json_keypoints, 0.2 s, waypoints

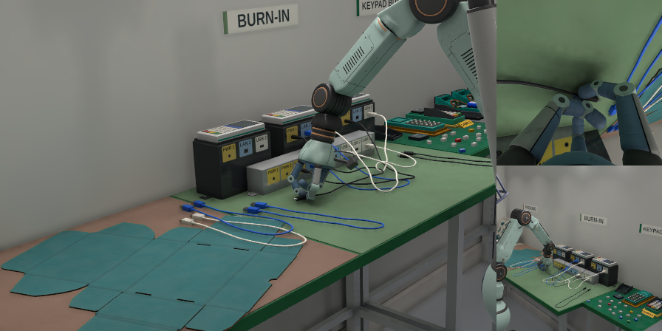R 445 158 800, 7 33 -94, 21 92 34, 14, tips 0 27 99, 9 2 130, -8 2 129. Base. Camera -580 1333 1338, 69 -67 -27, -70 -71 -6
{"arm": {"points": [436.6, 118.6, 913.0, 441.5, 142.7, 794.3, 448.4, 173.8, 805.8], "thumb": [0.0, 27.5, 99.4], "index": [8.5, 2.3, 129.5], "middle": [-8.2, 1.9, 129.2]}, "base": [0.0, 0.0, 0.000]}

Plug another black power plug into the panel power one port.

{"arm": {"points": [436.7, 119.1, 932.5, 443.1, 149.5, 816.2, 447.3, 167.9, 822.9], "thumb": [0.0, 26.8, 98.3], "index": [0.5, 1.4, 124.5], "middle": [-0.2, 1.9, 124.2]}, "base": [0.1, 0.6, 0.000]}
